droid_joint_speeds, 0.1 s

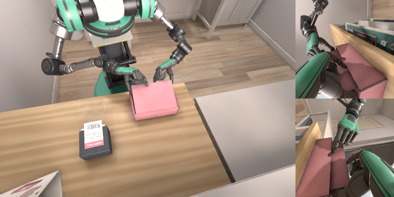R joints 43 38 -42 128 23 -40 -19, 553 0 853, 80 15 -58, 14 89 43, 46, tips 19 5 124, 14 89 125, 6 43 74, -10 40 66, -21 39 60. L joints 39 46 -17 115 89 -62 -106, 568 132 835, 77 -33 -55, 42 90 6, 46, tips 20 -5 124, 15 -88 125, 7 -44 75, -10 -40 66, -21 -39 60. Torso joints 123. Base. Camera 963 -161 1447, -47 25 -84, 39 92 5

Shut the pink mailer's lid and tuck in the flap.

[0.00, 0.00, 0.00, 0.00, 0.00, 0.00, 0.00, 0.67, 0.000, 0.000, 0.000, 0.011, -0.011, 0.004, 0.000, 0.000, 0.000, 0.000, 0.000, 0.000, 0.000, 0.000, 0.000, 0.00, 0.00, 0.00, 0.00, 0.00, 0.00, 0.00, 0.55, 0.000, 0.000, 0.000, -0.003, -0.012, 0.000, 0.000, 0.000, 0.000, 0.000, 0.000, 0.000, 0.000, 0.000, 0.000, 0.000, 0.000, 0.000, 0.00]
